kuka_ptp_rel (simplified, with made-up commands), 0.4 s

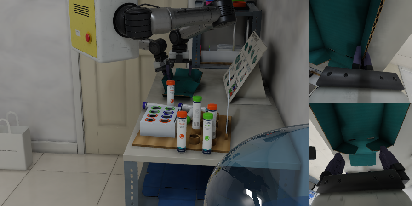R joints 93 7 -116 104 87 -65 44, 412 40 968, 0 0 -100, 80 -60 0, 94. L joints 46 50 -72 115 52 -69 -69, 451 194 894, 23 -21 -95, -70 65 -31, 2. Torso joints 415. Base. Camera -743 -1607 1528, 49 80 -34, 85 -53 0

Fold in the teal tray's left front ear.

L: PTP_REL {A1 -0.52, A2 0.30, A3 -0.05, A4 2.30, A5 -1.14, A6 -4.94, A7 7.17}
L: GRIP(42.4)
